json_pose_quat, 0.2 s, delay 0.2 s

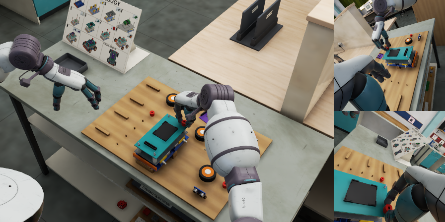R 873 -32 891, 1 6 -100, 34 94 6, 2, tips 15 42 153, 29 72 155, 9 56 87. L 637 259 985, 0 0 -100, -71 70 0, 113, tips 21 9 153, 34 -124 155, 9 -125 155. Base. Camera 111 -545 1905, 54 42 -72, 61 -79 0
{"right": {"position": [0.873, -0.032, 0.891], "rotation": [0.001, -0.175, -0.984, -0.032], "gripper": 0.002, "thumb": [0.015, 0.042, 0.153], "index": [0.029, 0.072, 0.155], "middle": [0.009, 0.056, 0.087]}, "left": {"position": [0.637, 0.259, 0.985], "rotation": [0.001, -0.385, 0.923, 0.002], "gripper": 0.113, "thumb": [0.021, 0.009, 0.153], "index": [0.034, -0.124, 0.155], "middle": [0.009, -0.125, 0.155]}, "base": [0.000, 0.000, 0.000]}

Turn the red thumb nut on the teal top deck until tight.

{"right": {"gripper": 0.004, "thumb": [0.022, 0.038, 0.153], "index": [0.023, 0.075, 0.155]}}
